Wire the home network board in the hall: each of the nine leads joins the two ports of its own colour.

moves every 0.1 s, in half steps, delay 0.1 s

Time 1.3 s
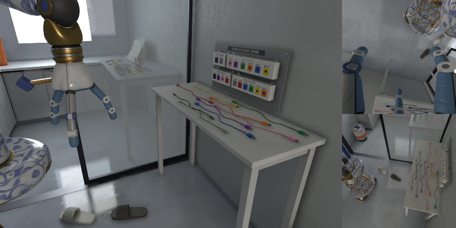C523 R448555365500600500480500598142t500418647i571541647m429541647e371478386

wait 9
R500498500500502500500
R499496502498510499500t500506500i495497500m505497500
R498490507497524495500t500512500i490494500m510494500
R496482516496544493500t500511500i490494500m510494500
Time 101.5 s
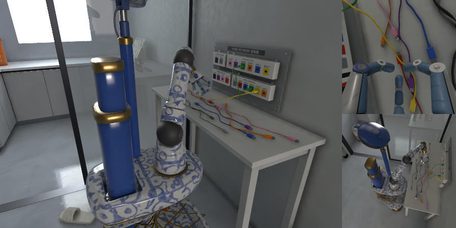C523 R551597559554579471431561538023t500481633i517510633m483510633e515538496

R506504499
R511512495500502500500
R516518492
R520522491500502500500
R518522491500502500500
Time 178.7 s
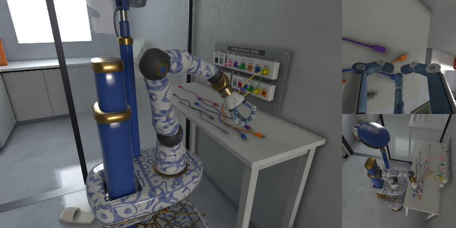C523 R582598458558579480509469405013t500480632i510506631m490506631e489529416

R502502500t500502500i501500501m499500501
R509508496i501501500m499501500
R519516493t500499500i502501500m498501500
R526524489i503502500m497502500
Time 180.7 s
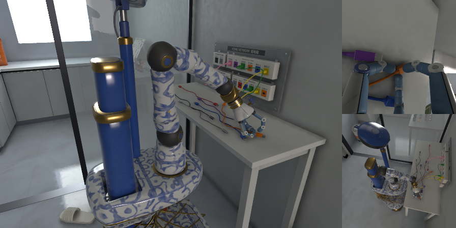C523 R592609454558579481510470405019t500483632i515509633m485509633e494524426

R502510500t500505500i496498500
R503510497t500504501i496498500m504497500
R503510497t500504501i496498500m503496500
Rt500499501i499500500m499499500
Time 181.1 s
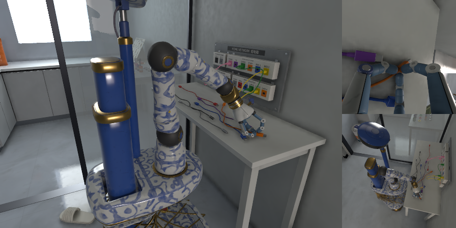C523 R593610454558579481510470405009t500489632i511507633m490508632e495525426

R503508497t500503498i494497497m504496497
R503504497i494496496m505495496
R501498498
R501490498
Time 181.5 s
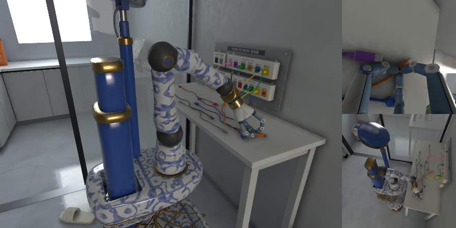C523 R593610454558579481510470405006t500490632i510505632m491507632e495525426

R497480497t500504497i496498498
R488472495t500504497i497499498m505496496
R486474493t500505497i497499498m506495495
R488480495i496498498m507495495
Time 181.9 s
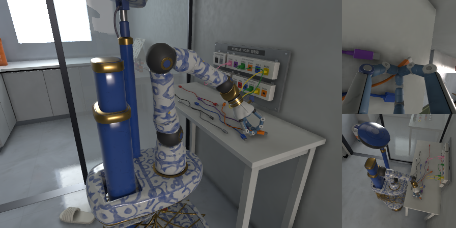C523 R592606453558579480510469405002t500490632i506503630m491506632e493526423

R495488497t500505497
hold
hold
R499498502
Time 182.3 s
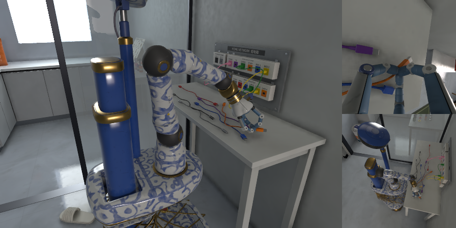C523 R590603452558579481510470405002t500491632i505503630m491506632e491527420

R496490516
R489480532498498500500
R482462558499492502500e512500497
R478446584499484504500e518498498
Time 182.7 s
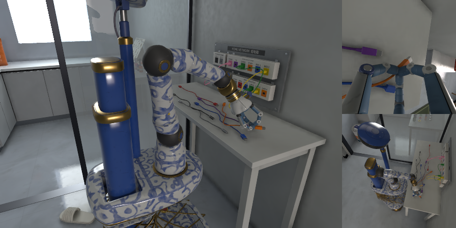C523 R589601455558579480510469405002t500491632i505503630m492506632e491527420

R480440600498474509500t500506496i496497497m508494494e524496506
R486442609499464511500t500507496i495497497m509493493e529492517
R503448611499456513500t500508495i494496495m510493492e535488532
R522458610499448511500i493496495m511492491e540486544
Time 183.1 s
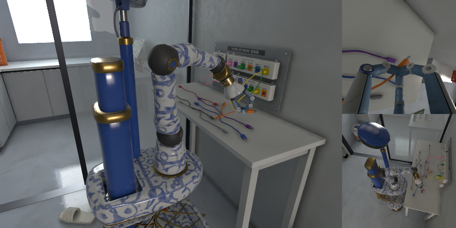C523 R585589476556582490528469409001t500491632i505503630m492506633e496526421

R540472595498442500500
R553484578500438492500
R561492563501444489500
R565494552503456489500
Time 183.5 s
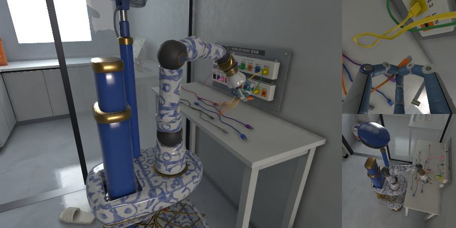C523 R592583497555583511562468429001t500491632i505503630m492506633e503524430

R554496534504474493500
R538498519503488495500
R523498511e510498514
Rt500506496i496497497m508494494e507500504
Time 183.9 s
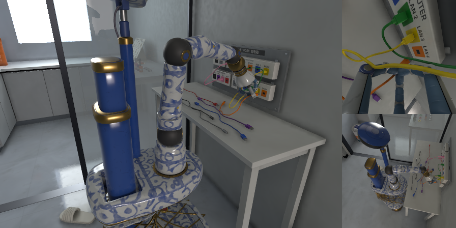C523 R603582505555580524575466443001t500491632i505503630m492506633e507522437

R504500501
hold
hold
hold
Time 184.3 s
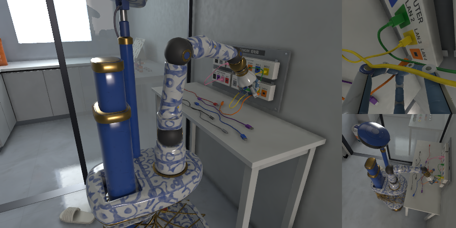C523 R604582506555580524575466443001t500491632i505503630m492506633e507522438

hold
R504500501497506497500
R509500504493512496500
R517500508493512496500
R519500510495510497500
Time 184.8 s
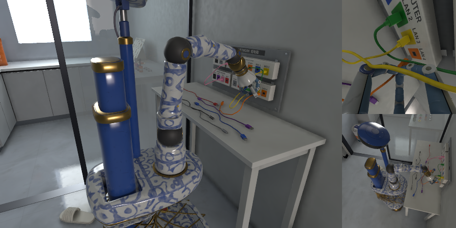C523 R605582506558579519571462440001t500491632i505503630m492506633e507522441

R518502508497506497500
R517500508
R512500505
R509500502
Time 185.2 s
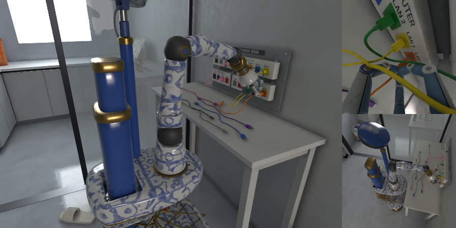C523 R609582508560578515568460439001t500491632i505503630m492506633e507522449

hold
Rt500507496i494497497m509493493
Rt500508495i493496496m510493492
Ri492496495m511492491
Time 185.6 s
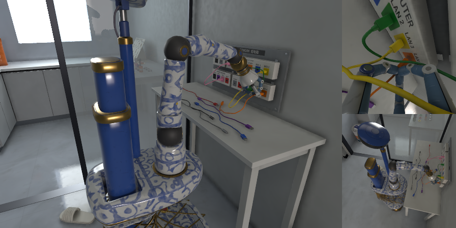C523 R609582508560578515568460438001t500491633i505503630m492506633e507522451

Rt500509494
hold
hold
R505502503
R509502504
